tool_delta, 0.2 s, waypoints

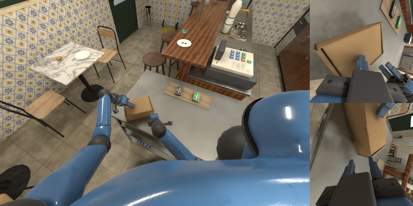R -14 730 360, -16 71 69, -16 -71 69, 44. L -167 730 456, 65 75 10, 75 -62 -25, 0. Base. Head -17 57. Camera 834, 0 83 55, 100 0 0

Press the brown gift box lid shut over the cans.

R479500509504498501500 L506505487500500500501 B500500500
